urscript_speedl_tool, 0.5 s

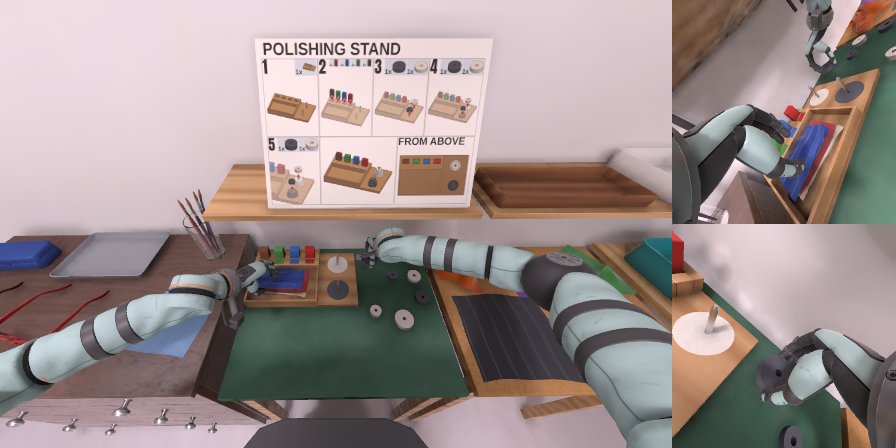R 110 591 451, -9 100 0, -1 0 100, 45, tips 12 8 105, 18 66 105, 3 66 105. L -180 522 316, 13 97 22, -47 26 -84, 36, tips 13 -15 105, 18 -63 105, 3 -64 105. Base. Head 0 37. Camera 640, 0 70 72, 100 0 0

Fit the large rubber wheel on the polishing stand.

speedl(in_tool([0.060, -0.071, -0.043, 0.00, 0.02, 0.00]), a=5) # right
rq_move(158) # right
set_thumb([0.000, 0.000, 0.000]) # right
set_index([0.000, 0.000, 0.000]) # right
set_middle([0.000, 0.000, 0.000]) # right
speedl(in_tool([0.000, 0.000, 0.000, 0.00, 0.00, 0.00]), a=5) # left
rq_move(141) # left
set_thumb([0.000, 0.000, 0.000]) # left
set_index([0.000, 0.000, 0.000]) # left
set_middle([0.000, 0.000, 0.000]) # left
set_base([0.000, 0.000, 0.000])
set_head([0.00, 0.00])
